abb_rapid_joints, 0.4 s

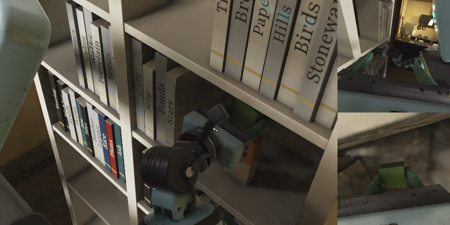R joints 58 12 -31 125 -13 -81 -148, 576 -138 181, 100 1 -9, 1 -100 -1, 61. L joints 76 46 7 126 -62 77 -1, 328 203 362, 23 -97 -12, -97 -22 -7, 110. Torso joints 471. Camera 77 -428 693, 52 52 -68, 71 -70 1
T_ROB_R: MoveAbsJ [58.1,11.8,-30.5,125.4,-13.2,-80.9,-147.6], vmax, fine, tool0;
T_ROB_R: g_MoveTo 61.2;
T_ROB_L: MoveAbsJ [75.5,45.7,6.8,125.7,-61.6,76.6,-0.8], vmax, fine, tool0;
T_ROB_L: g_MoveTo 110.0;
Set_torso [471.4];

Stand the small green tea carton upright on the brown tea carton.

T_ROB_R: MoveAbsJ [57.7,12.8,-30.0,125.1,-11.4,-79.1,-147.6], vmax, fine, tool0;
T_ROB_R: g_MoveTo 52.0;
